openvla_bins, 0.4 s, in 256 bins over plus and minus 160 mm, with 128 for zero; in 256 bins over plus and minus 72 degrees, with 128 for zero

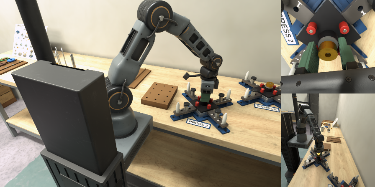R 313 15 908, 5 84 54, 27 -53 80, 39. Base. Camera 1465, -5 -84 -54

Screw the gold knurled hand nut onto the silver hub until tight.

128 128 128 129 142 137 79 128 128 128
